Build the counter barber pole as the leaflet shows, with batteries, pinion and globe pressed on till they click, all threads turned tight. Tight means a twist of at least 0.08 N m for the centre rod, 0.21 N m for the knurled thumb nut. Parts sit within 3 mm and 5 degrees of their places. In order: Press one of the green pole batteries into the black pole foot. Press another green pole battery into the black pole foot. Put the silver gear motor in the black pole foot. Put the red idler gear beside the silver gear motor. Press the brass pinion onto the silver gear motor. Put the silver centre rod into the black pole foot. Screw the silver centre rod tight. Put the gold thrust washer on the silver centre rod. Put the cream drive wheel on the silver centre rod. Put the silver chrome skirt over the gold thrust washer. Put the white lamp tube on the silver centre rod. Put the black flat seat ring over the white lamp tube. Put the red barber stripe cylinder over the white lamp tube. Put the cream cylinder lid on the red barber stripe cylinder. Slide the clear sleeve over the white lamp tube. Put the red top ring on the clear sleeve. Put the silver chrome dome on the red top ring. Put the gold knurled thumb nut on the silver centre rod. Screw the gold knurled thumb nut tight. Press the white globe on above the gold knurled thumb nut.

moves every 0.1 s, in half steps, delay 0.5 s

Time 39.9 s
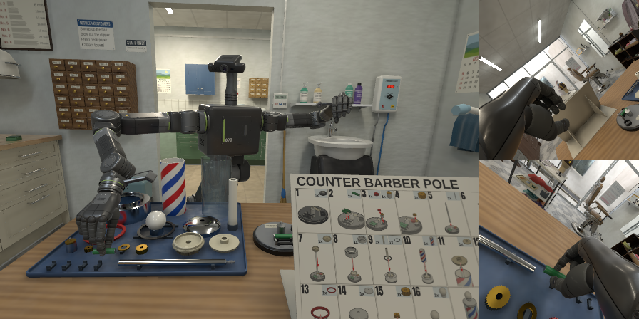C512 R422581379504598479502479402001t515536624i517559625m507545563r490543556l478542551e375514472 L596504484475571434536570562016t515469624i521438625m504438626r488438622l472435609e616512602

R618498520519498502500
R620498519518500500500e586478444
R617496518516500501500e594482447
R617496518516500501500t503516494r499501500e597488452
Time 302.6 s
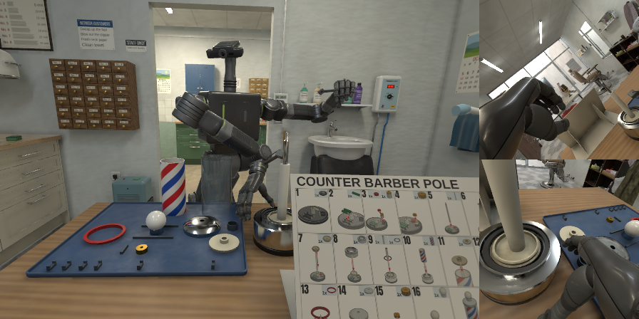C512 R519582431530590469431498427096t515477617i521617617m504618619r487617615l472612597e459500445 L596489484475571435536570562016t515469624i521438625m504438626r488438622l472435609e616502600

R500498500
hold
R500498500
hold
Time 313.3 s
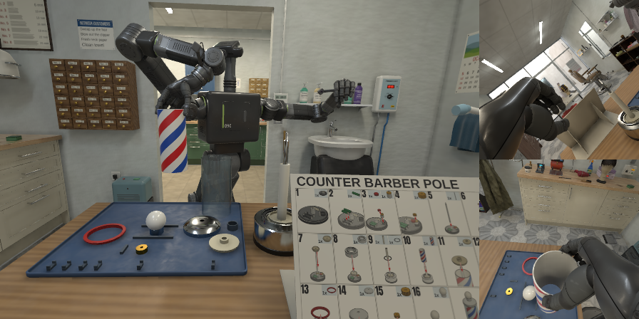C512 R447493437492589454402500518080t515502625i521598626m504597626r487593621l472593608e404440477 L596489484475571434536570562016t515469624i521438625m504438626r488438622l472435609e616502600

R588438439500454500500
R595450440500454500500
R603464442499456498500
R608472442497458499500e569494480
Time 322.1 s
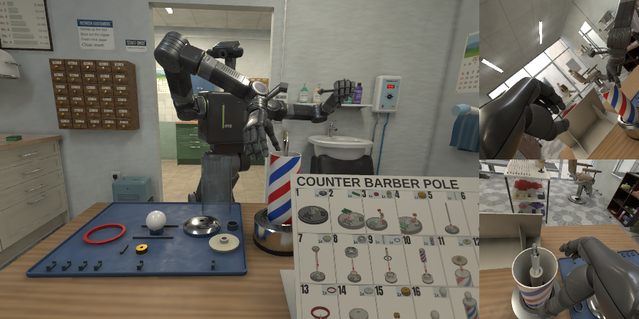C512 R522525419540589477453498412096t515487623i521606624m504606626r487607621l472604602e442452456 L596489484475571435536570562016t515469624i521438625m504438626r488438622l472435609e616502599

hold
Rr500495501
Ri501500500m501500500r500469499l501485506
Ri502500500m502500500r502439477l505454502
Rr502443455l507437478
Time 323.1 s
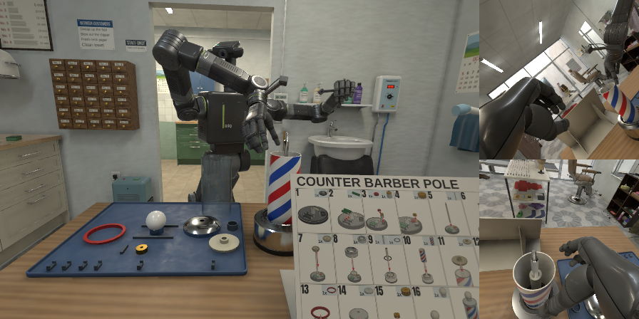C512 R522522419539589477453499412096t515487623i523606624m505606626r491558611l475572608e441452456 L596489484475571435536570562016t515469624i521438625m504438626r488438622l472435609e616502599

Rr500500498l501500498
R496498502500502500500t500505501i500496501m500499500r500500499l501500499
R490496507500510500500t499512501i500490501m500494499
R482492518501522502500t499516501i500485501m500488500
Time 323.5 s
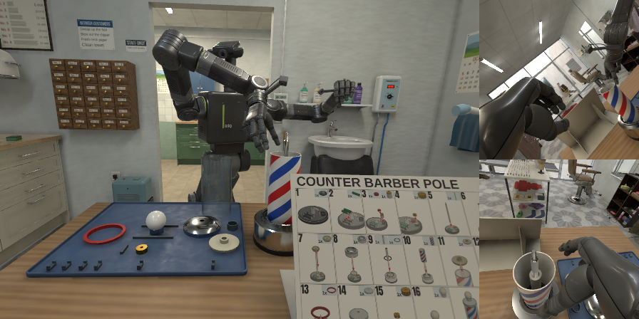C512 R522522419539589477453499412096t515488623i524606624m506606626r490540569l478539562e441452456 L596489484475571435536570562016t515469624i521438625m504438626r488438622l472435609e616502599

R471486531503538505500t500514500i500487500m500488500
R461482542505554506500t500513500i500488500m501487500
R453480549507566505500t500514500i500488500m501488500e542472525
R448480552507570505500t500514500i500488500m500488500
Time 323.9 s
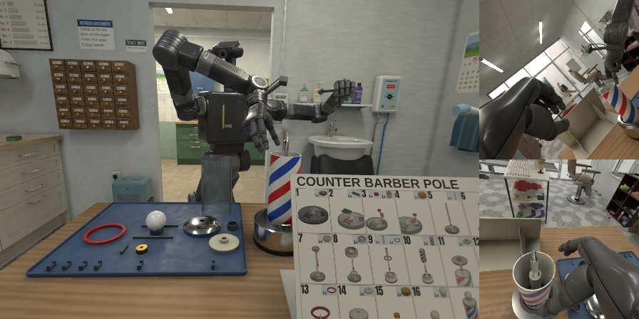C512 R521522420538589476449499414089t515496624i524598625m506602625r490540566l479539560e442451457 L596489483475571435536570562016t515469624i521438625m504438626r488438622l472435609e616502599

R446480544508570507500t500505500i500489500m500488500
R443484534510572506500t500503500i500495500m500489500
R441486517511572503500t500502500i500496500m500495500
R439490500511570503500m500496500
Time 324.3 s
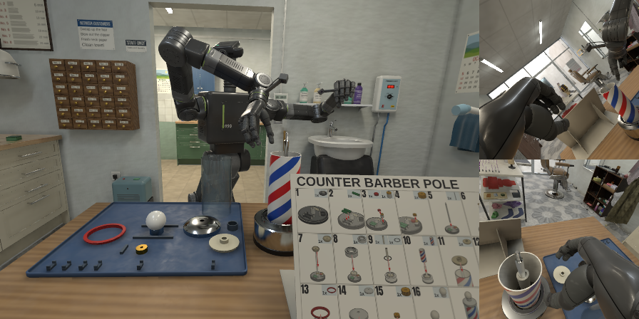C512 R513519427526591468423499436056t515513624i524582625m507586625r490540566l479539560e448448460 L596489484475571435536570562016t515469624i521438625m504438626r488438622l472435609e616502599

R438496485510570502500t500499500i500499500m500499500
R437502474512570501500t500505499i500497499m500496499r500500499l500500499
R443510468511570499500t500501500i500501500m500499500r500500499l500500499e495522482
R452520464511570499500t500505500i500498500m500498500
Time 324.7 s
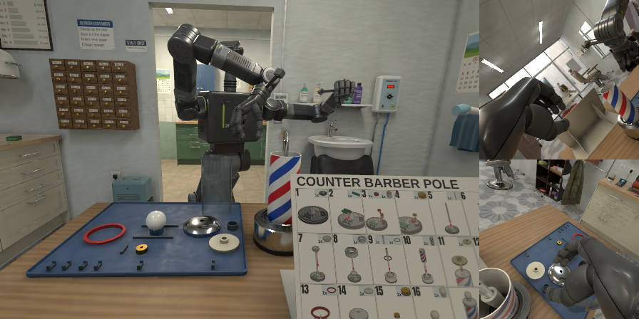C512 R502516433507594465403499478041t515519624i524574625m506575625r490540566l479539560e452446462 L596489484475571435536570562016t515469624i521438625m504438626r488438622l472435609e616502600

R467532466508570498500t500499501i500501501m500501501r500500501l500500501
R478544466509570495500m500501500r500500501l500500501
R488556468508570494500i500501500
R495564469508570494500
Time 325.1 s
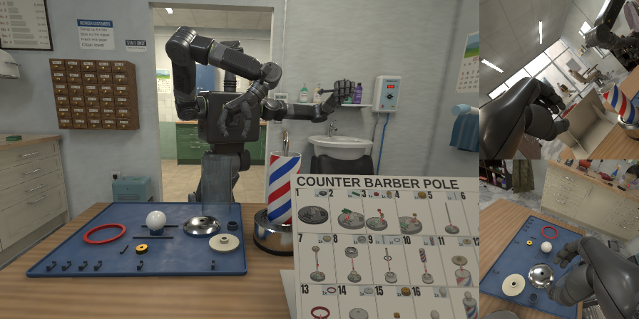C512 R491517429493596472403499523036t515521624i524572625m506572625r490540566l479539559e450449459 L596489484475571435536570562016t515469624i521438625m504438626r488438622l472435609e616502600

R500568469505570493500
R500568469505568493500
R500570469504568491500
R500570469503570489500
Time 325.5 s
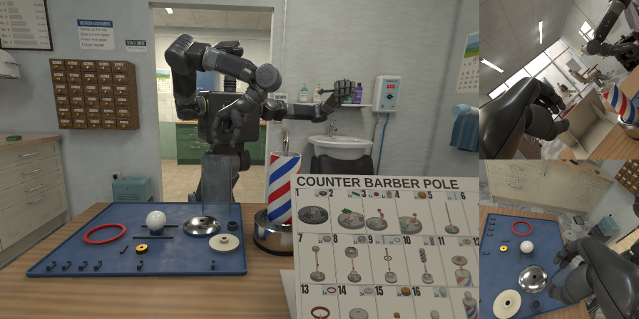C512 R487525423486597482420499560037t515521625i524573626m506573625r490540566l479539560e452458453 L596489484475571435536570562016t515469624i521438625m504438626r488438622l472435609e616502600

R500570469502570490500
R498568470500568491500
R499568471499568489500e473568482
R499568471499570489500e461568486
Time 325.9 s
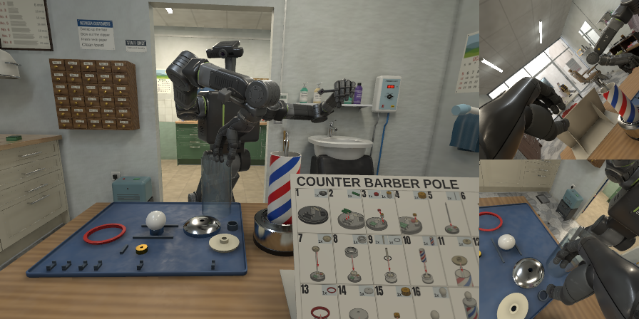C512 R488540417484599495460499592037t515521625i524573625m506573625r490540566l479539560e454472448 L596489483475571435536570562016t515469624i521438625m504438626r488438622l472435609e616502600

R499570471496570488500
R499570471497568490500
R500566473495568489500
R500564473495566491500
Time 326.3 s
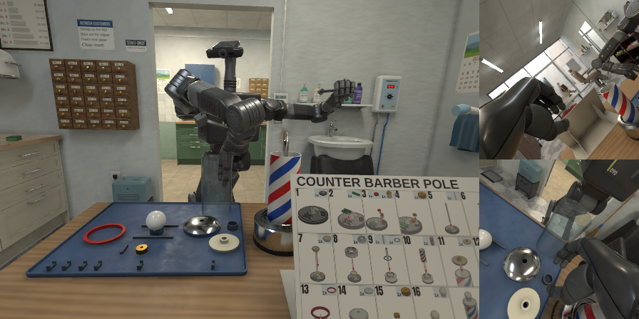C512 R488552412488599501499499600037t515521625i524573625m506573625r490540566l479539560e452486444 L596489483475571435536570562016t515469624i521438625m504438626r488438622l472435609e616502600

R498554479494556492500
R501540484495542494500
R499522489495526496500
hold
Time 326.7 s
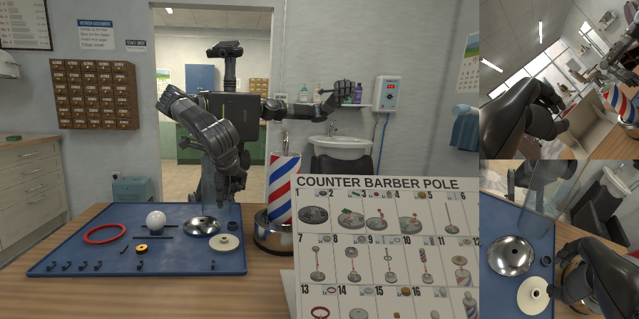C512 R489565407495600503543499590037t515521625i524573625m506573625r490540566l479539560e444496442 L596489483475571435536570562016t515469624i521438625m504438626r488438622l472435609e616502600

R498502501
hold
hold
hold
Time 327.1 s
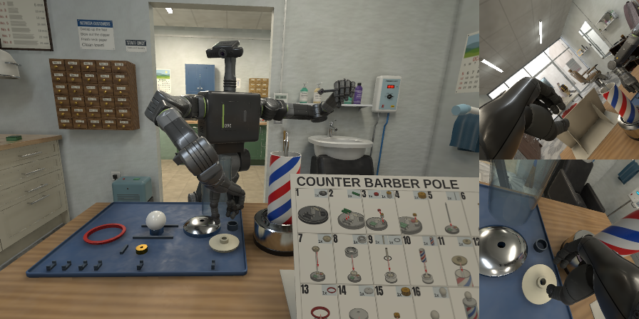C512 R489574403499600501568500573037t515521625i524573625m506573625r490540566l479539560e437499442 L596489483475571435536570562016t515469624i521438625m504438626r488438622l472435609e616502600

R498520501
R498542501
R500558500
R499552498499498498500
R500542500
R498530501
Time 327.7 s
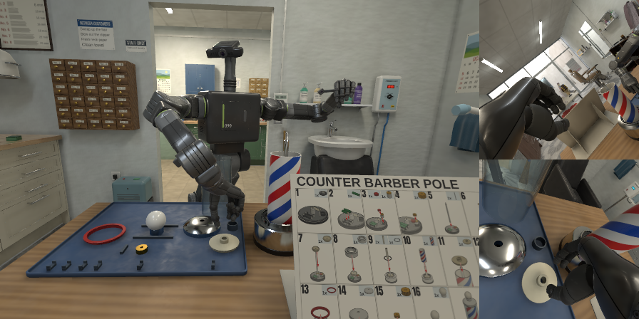C512 R489575403500600500569500572037t515521625i524573625m506573625r490540566l479539560e437500442 L596489483475571435536570562016t515469624i521438625m504438626r488438622l472435609e616502600

R498516501
hold
R498500501
Rt500504500i500497500m500497500
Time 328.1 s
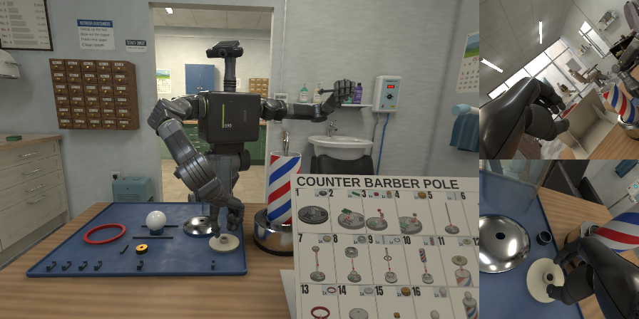C512 R489585403500600501568499573037t515521625i524573625m506573625r490540566l479539560e441508443 L596489483475571435536570562016t515469624i521438625m504438626r488438622l472435609e616502600

Rt500510500i500491500m500492500
Rt500513500i500488500m500488500
Rt500512500i500488500m500488500
Rt500502499i500500499m500501500r500500499
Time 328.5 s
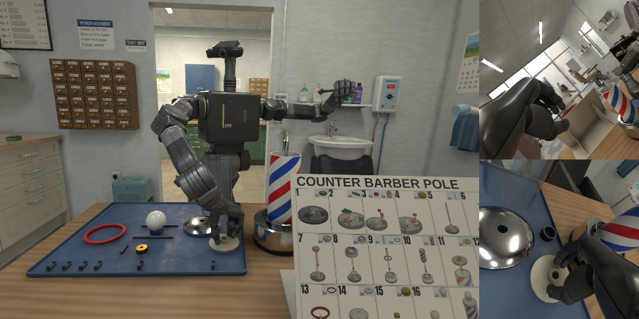C512 R489588403500600500568500573037t515521625i524573625m506573625r490540566l479539560e442510443 L596489483475571435536570562016t515469624i521438625m504438626r488438622l472435609e616502600

Rt501507497i499499498m500502498r500500498l500500498
Rt502513495i498497497m499499497r500500497l501500497
Ri499494498m499496498r500500497
Rt501511497i499491498m500494498r500500497l501501497
Rr500500497
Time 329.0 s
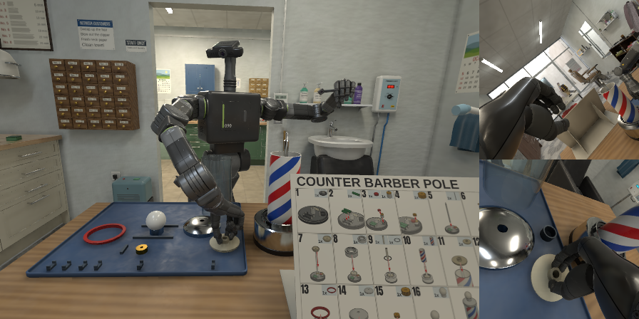C512 R489588403500600500568500573019t515529626i525563626m507563626r490540566l479539560e442510443 L596489483475571435536570562016t515469624i521438625m504438626r488438622l472435609e616502600

Rr500500497l500500498
Rr500500497l500500498
hold
Rr500501497l500501498
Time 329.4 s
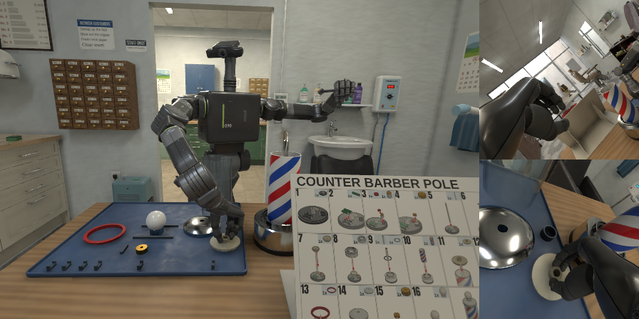C512 R489588403500600500568500573018t516532624i524566625m506565624r490540563l479539557e442510443 L596489483475571435536570562016t515469624i521438625m504438626r488438622l472435609e616502600

R498488501
R498470501
R501444502500504500500r499501499l500501498
R504426503500508500500
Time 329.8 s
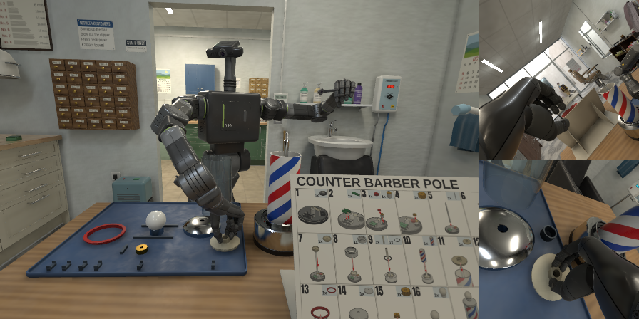C512 R489588403500600500568500573018t515531624i524564625m506564624r490540559l479540554e442510443 L596489483475571435536570562016t515469624i521438625m504438626r488438622l472435609e616502600

R506408504500512500500
R509392504500514500500m500496499r500501499
R512384505500516500500e471422501
R514380506500516500500
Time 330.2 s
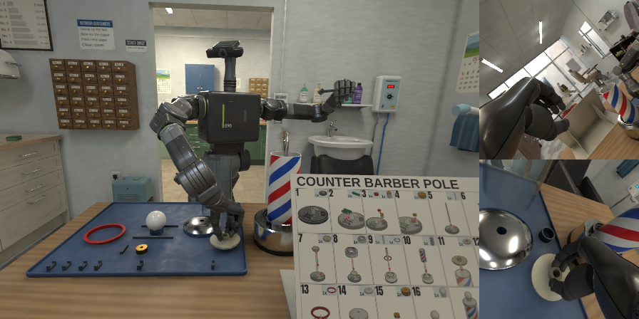C512 R489583403500600500569500573018t515531624i524564625m506564624r490541557l479541552e439506443 L596489483475571435536570562016t515469624i521438625m504438626r488438622l472435609e616502600

R514378506500516500500
R514376506500516500500
R513378504502516499500
R513378504502518499500
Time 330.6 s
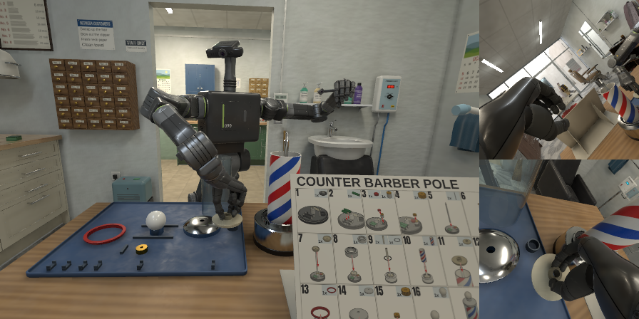C512 R492562403500600500576500565018t515531624i524565625m506564624r490542556l478541551e432493443 L596489483475571435536570562016t515469624i521438625m504438626r488438622l472435609e616502600

R513380504500518500500
R516380505500518500500
R528386510500516500500
R546394515500518500500e527446518
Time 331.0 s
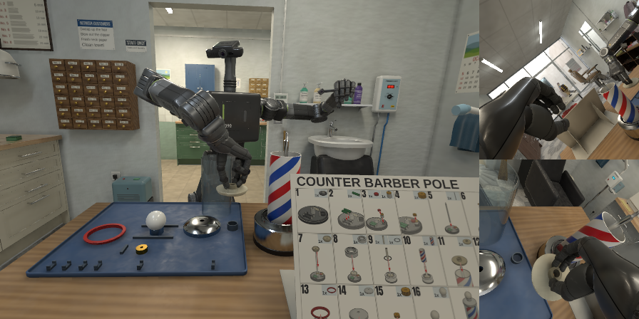C512 R494542404500600500582500558018t515531624i524565625m506564624r490542556l478541551e429480445 L596489483475571435536570562016t515469624i521438625m504438626r488438622l472435609e616502600

R566408520500518500500e543450518
R586424523500518500500e556460516
R598446528500518500500e565468514
R607458528500518500500
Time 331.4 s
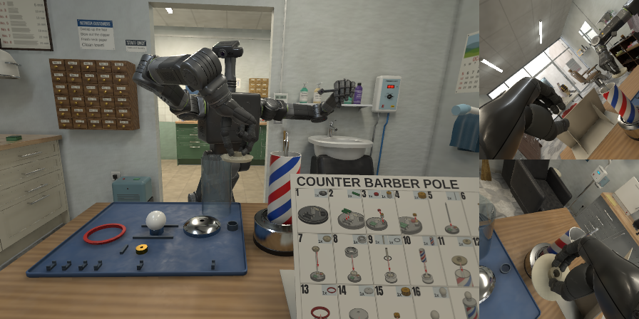C512 R499517405500600500588500547018t515531624i524564625m506564624r490542556l478541551e429470448 L596489483475571435536570562016t515469624i521438625m504438626r488438622l472435609e616502600

R597472527500516500500
R579484522499512498500
R550492515499508498500
R524498508
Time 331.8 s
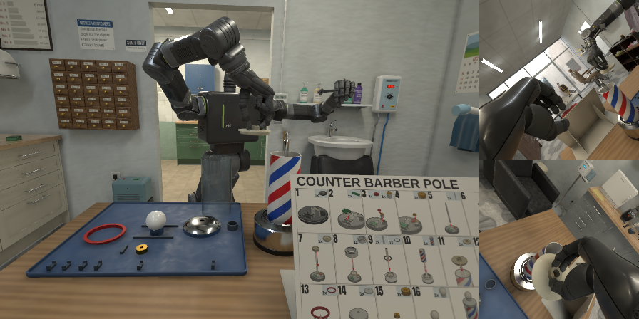C512 R513505409500600500593500537018t515531624i524565625m506564624r490542556l478541551e439462450 L596489483475571435536570562016t515469624i521438625m504438626r488438622l472435609e616502600

hold
hold
hold
R496512497502500495500
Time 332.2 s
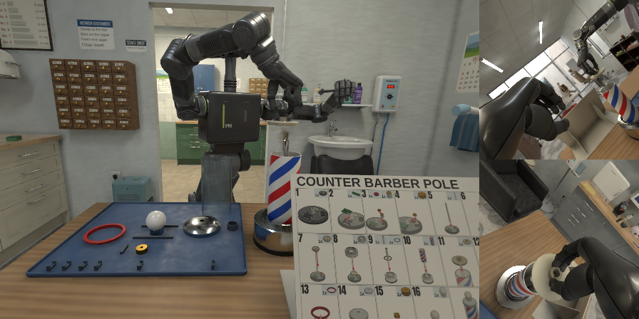C512 R530501413499600500596500529018t515531624i524565625m506564624r490542556l478541551e450459452 L596489483475571435536570562016t515469624i521438625m504438626r488438622l472435609e616502600

R496528497503500492500
R495542496504500494500
R496544500
R498538501
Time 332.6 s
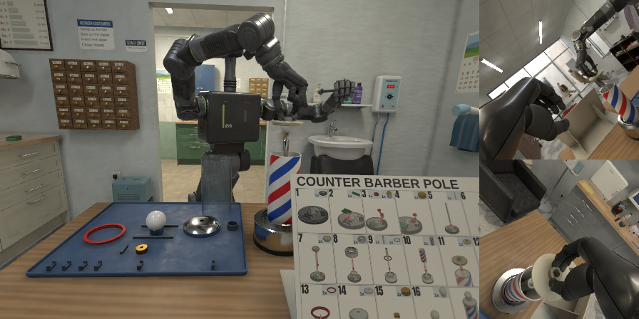C512 R531501413500600500596500529018t515531624i524564625m506564624r490542556l478541551e451460453 L596489483475571435536570562016t515469624i521438625m504438626r488438622l472435609e616502600

R499530503
R496522502
R496516500
R496508500
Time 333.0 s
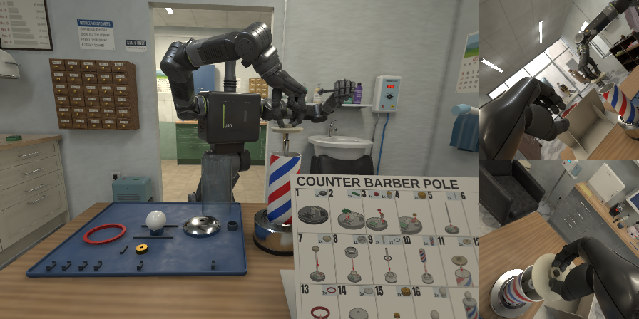C512 R531508412503600502596496528018t515531624i524564625m506564624r490542556l478541551e448463450 L596489483475571435536570562016t515469624i521438625m504438626r488438622l472435609e616502600

hold
hold
hold
R496512502
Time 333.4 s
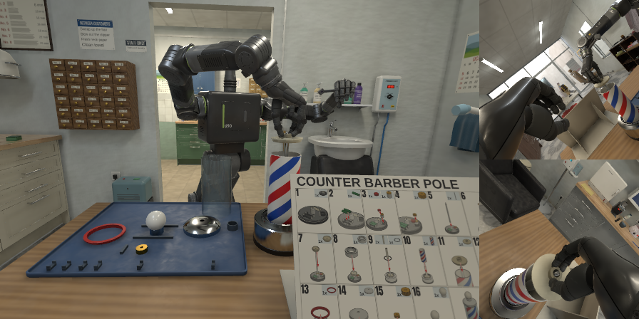C512 R531514412503600502596496529018t515531624i524564625m506564624r490542556l478541551e447465450 L596489483475571435536570562016t515469624i521438625m504438626r488438622l472435609e616502600

R496528502
R496540502
R496538502
R496532502
R496524502
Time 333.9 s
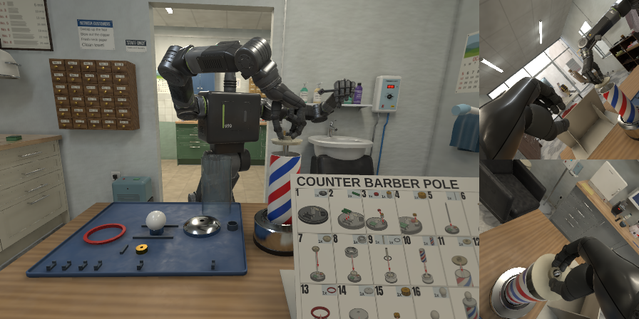C512 R531514412503600502596496529018t515531624i524564625m506564624r490542556l478541551e447465449 L596489483475571435536570562016t515469624i521438625m504438626r488438622l472435609e616502600

hold
R496504502
hold
hold
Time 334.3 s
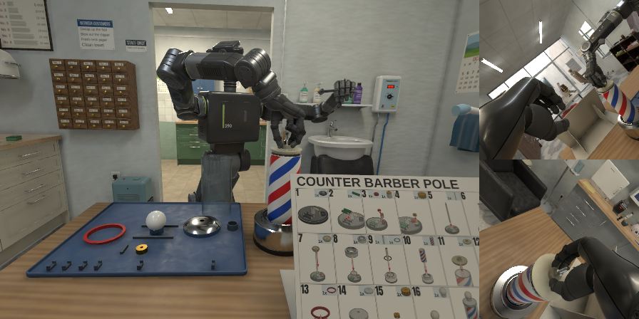C512 R531522412503600502596496529018t515531624i524564625m506564625r490542556l478541551e446468448 L596489483475571435536570562016t515469624i521438625m504438626r488438622l472435609e616502600

Rt500506499i499496499m500498500
Rt501500500i500500501m500499500
Rt500499500i500501500m500501500
Rt500498500i500501500m500502500
Rt500498500i500502499m500503500
Rt500497500i500503500m500503500
Rt501491500i500506500m500505500r500500503l500500502
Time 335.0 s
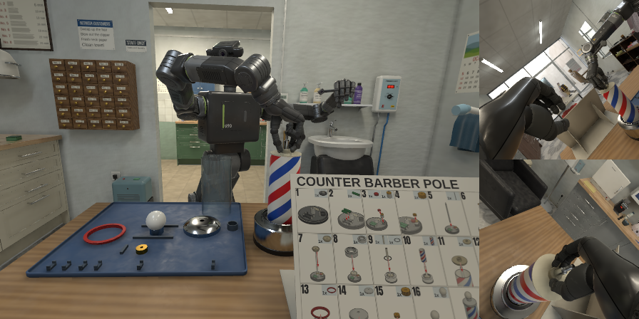C512 R531523412503600502596496528021t515530624i524566626m506566625r490542556l478541551e446469448 L596489483475571435536570562016t515469624i521438625m504438626r488438622l472435609e616502600

Rt501490500i500504500r500499504l500499503
Rt501489501r500497505l501498506
Rt500492501r500499505l500499503
Rt500494501r500500504
Rr500501503l500500502
Rr500500502
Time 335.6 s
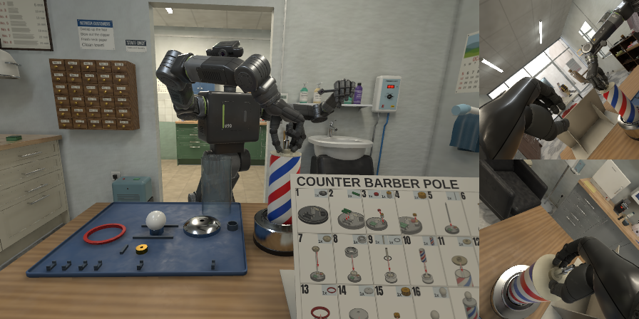C512 R531523413503600502596496529031t515525624i524571625m507571625r490542559l478541552e446469448 L596489483475571435536570562016t515469624i521438625m504438626r488438622l472435609e616502600

Rr500500502
Rl500500502
R497500499t500498500
R497492499t500499500
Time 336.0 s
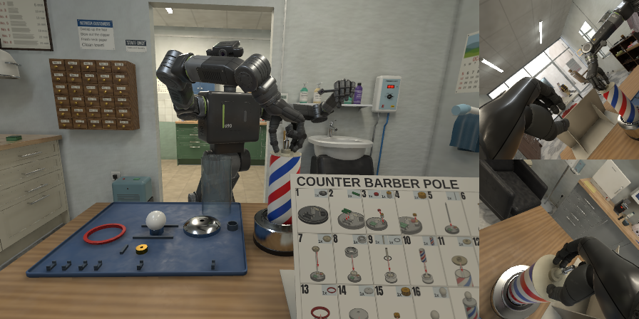C512 R531523413503600502596497529037t515519624i524571625m507572625r490541565l478540558e446469448 L596489484475571435536570562016t515469624i521438625m504438626r488438622l472435609e616502600

R497476499l501499501
R497460499t500501500
R496450502t500503500
R497450504
R497452504
R498464501
hold
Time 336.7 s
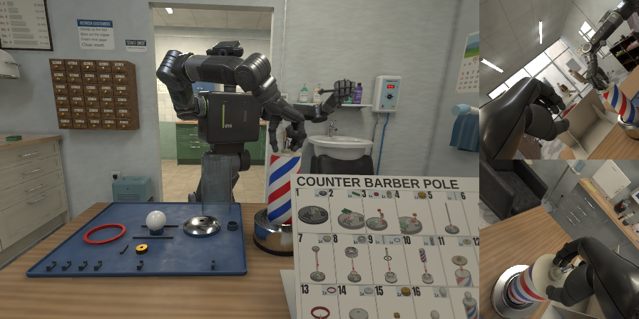C512 R531520412503600502596496528038t515518624i524571625m507572625r490541566l479539560e446468448 L596489483475571435536570562016t515469624i521438625m504438626r488438622l472435609e616502600

R497492499
hold
hold
Ri499501500
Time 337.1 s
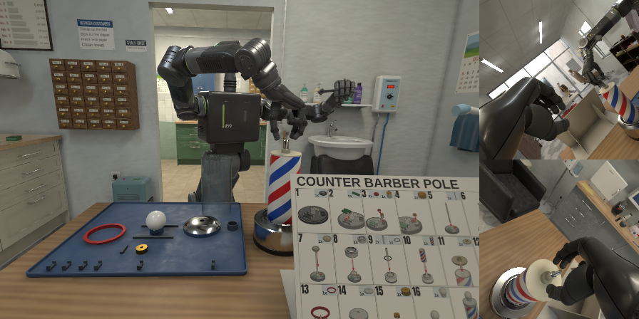C512 R531513413503600502596496529036t515521624i524571625m507572625r490541566l479539560e447465450 L596489484475571435536570562016t515469624i521438625m504438626r488438622l472435609e616502600

Rt499494501i500510500m500504500r500500501
Rt499475500i500529497m500519500r499501515l500499505
Rt500456492i498541492m499537495r496523541l499507529
Rt500453484i497544484m498545488r495564545l494540545
Rt500466482m498537485r497581524l489578525
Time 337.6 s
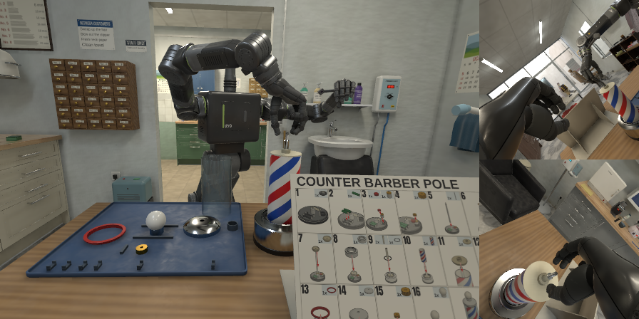C512 R531511412503600502596496529036t515521624i524572625m507572625r490541566l479539560e447464450 L596489483475571435536570562016t515469624i521438625m504438626r488438622l472435609e616502600

Rt499484488i499517489l491576497
Rt500494494m499511493r503528492l496544482
Rr502514493l501514489
R495498503500498500500t501502502i500497503m500498503r501503501l502501500
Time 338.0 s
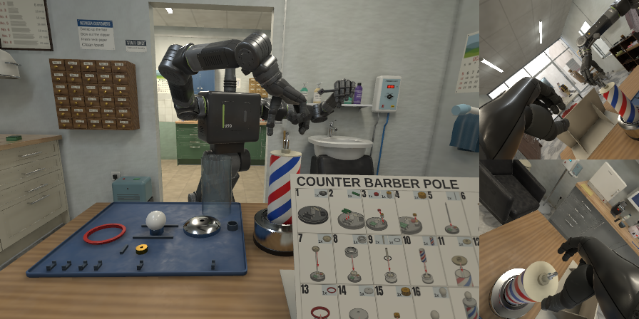C512 R531511412503600502596496529096t515481619i522613618m506607621r487562607l478546590e447464450 L596489483475571435536570562016t515469624i521438625m504438626r488438622l472435609e616502600

R485502510502488499500t500504504i500495504m500495504l502499501
R473506521504472498500t500504504i500495504m500495504r500496504l501498503
R455514535504454498500t500506504i500495504m500495503r500496503
R444518544505440497500t500502501i500499500m500499500
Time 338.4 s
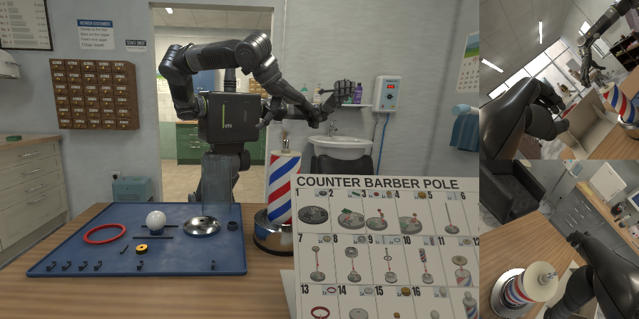C512 R531511412503600502596496529096t515464607i521629607m504630609r488627607l470621588e447464450 L596489483475571435536570562016t515469624i521438625m504438626r488438622l472435609e616502600

R438520550505432497500t500505503i500498501m500499500e486520491
R435522554506428499500t500502501i500499501m500499501e494518492
R435522554507426501500t500501501m500499501e497516495
R434522554508426503500t500504502i500496502m500498501e499516494
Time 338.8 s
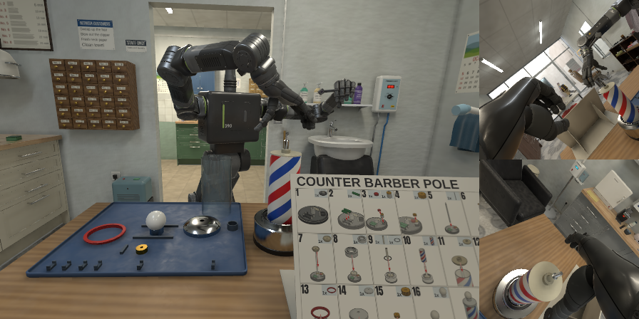C512 R527512416503600504590495543096t515468611i521624612m504624614r488624610l471618591e445466449 L596489483475571435536570562016t515469624i521438625m504438626r488438622l472435609e616502600

R434522552508426503500t500499500i499500500m500501500e500514496
R435522554508426503500t500502501i500498501m500499501e499508498
R435522554506426504500t500498499i500501500m500500501e496508497
R435522554506428504500t500499499e493502499
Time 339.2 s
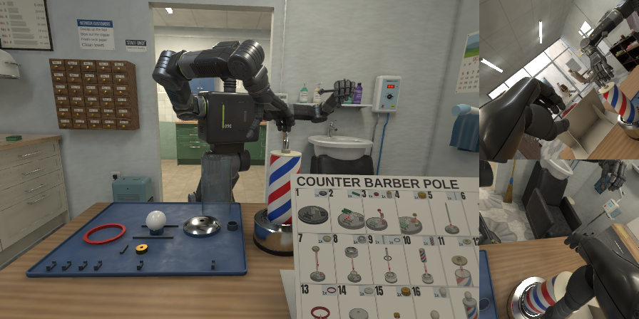C512 R516517426502600508562492578096t515472613i521622613m504622614r488622612l471618591e443470447 L596489483475571435536570562016t515469624i521438625m504438626r488438622l472435609e616502600

R435522554505428506500e493502499
R435522554505426506500
R436522555504426507500
R436522555504426507500
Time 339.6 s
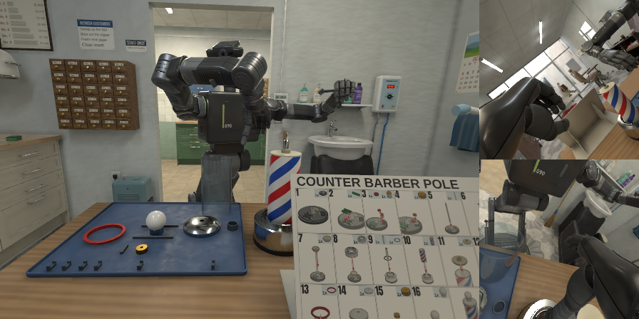C512 R503522437495599512513489598096t515473614i521621614m504622615r488622612l471618591e442472446 L596489483475571435536570562016t515469624i521438625m504438626r488438622l472435609e616502600

R438520554504428507500e493476508
R441520551503432505500e495468512
R449516542503446505500e500464513
R462512531502460504500e502470513
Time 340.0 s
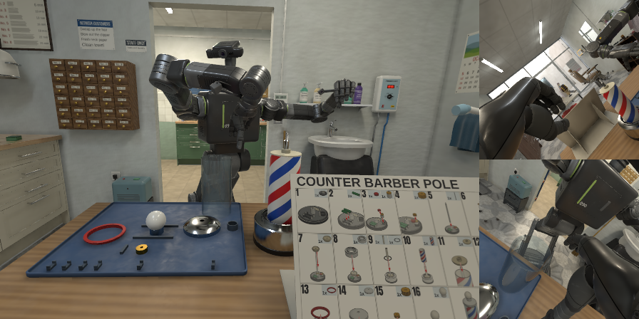C512 R492526446487599511473486595096t514472614i521621614m504622616r488622612l471618591e440472446 L596489483475571435536570562016t515469624i521438625m504438626r488438622l472435609e616502600

R479504515501478502500
hold
hold
hold
